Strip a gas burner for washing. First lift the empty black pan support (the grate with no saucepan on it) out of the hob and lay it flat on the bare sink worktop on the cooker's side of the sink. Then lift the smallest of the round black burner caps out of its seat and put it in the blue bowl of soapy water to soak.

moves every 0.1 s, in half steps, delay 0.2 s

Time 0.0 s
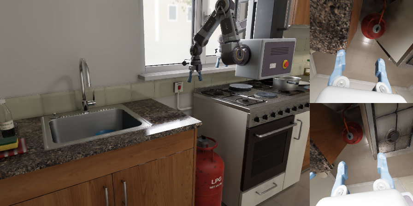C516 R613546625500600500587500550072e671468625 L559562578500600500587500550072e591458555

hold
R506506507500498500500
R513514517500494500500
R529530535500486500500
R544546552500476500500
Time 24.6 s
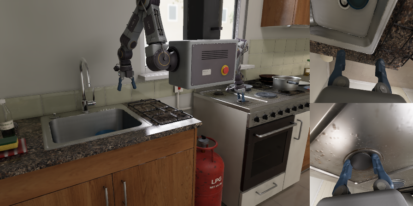C516 R659611639525597505482500598044e632510601 L460562527500600500587500550072e492457505

R487442498502512501500
R472432496503526503500
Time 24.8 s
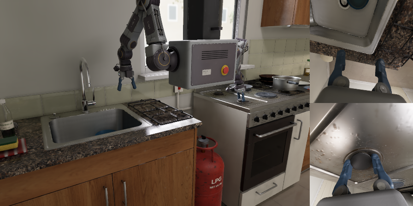C516 R659610639525597505482500598044e632509601 L460562527500600500587500550072e492457505

R453436495504538507500e505450480
R440448492502544508500
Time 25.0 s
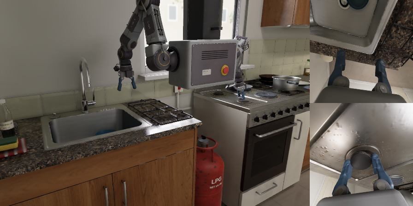C516 R658605639525597505485499599044e633506600 L460562527500600500587500550072e492457505

R433464490503548510500
R430476489503548510500
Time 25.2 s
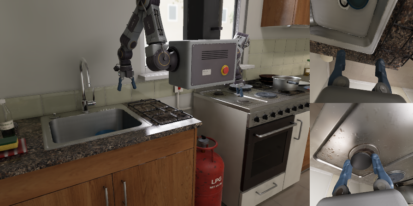C516 R654600638524597504496497600044e633501598 L460562527500600500587500550072e492457505

R428484489505550509500
R431488491505550509500
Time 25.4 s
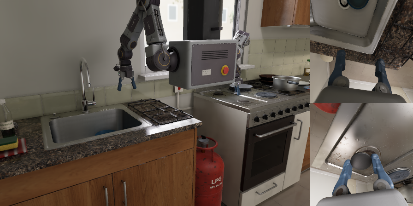C516 R649597637522598502509497600044e633499597 L460562527500600500587500550072e492458505

R433492492505550509500
R435494491505548509500
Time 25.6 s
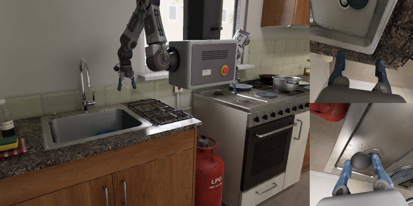C516 R643596637520598500522495597044e633497597 L460562527500600500587500550072e492458505

R435496491505548509500
R435498491505548509500
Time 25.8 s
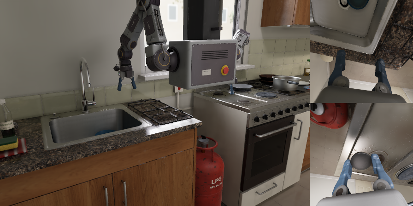C516 R638595636517599499535495593044e633497597 L460562527500600500587500550072e492458505

R435500491505548509500
R435500491505548509500e503512503
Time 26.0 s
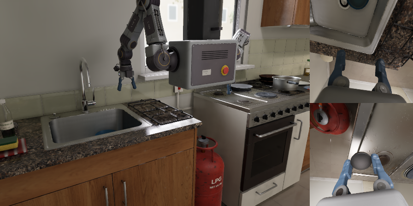C516 R633595635515599498547494588044e633497597 L460562527500600500587500550072e492458505

R435500491505548509500e505512503
R433500492505548509500
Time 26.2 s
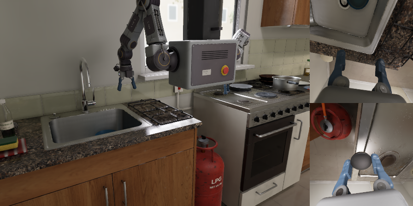C516 R628595635512599498559494581044e632497597 L460562527500600500587500550072e492458505

R431500491505548509500
R429500491505548509500
